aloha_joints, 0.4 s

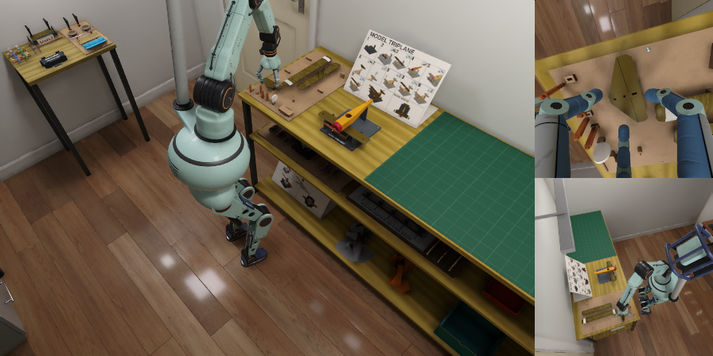R joints -35 35 108 -9 31 74, 369 276 848, -1 -1 -100, 85 -52 0, 68, tips 0 -42 146, 36 21 147, -36 21 146. Torso joints 278. Base. Camera -402 -1114 2016, 29 57 -77, 86 -50 -4
[-0.613, 0.614, 1.886, -0.151, 0.549, 1.290, 0.48, 0.000, -0.042, 0.146, 0.036, 0.021, 0.147, -0.036, 0.021, 0.146, 0.278, 0.000, 0.000, 0.000]

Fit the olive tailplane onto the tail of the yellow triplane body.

[-0.613, 0.629, 1.886, -0.164, 0.526, 1.303, 0.48, 0.000, -0.042, 0.146, 0.036, 0.021, 0.147, -0.036, 0.021, 0.146, 0.278, 0.000, 0.000, 0.000]
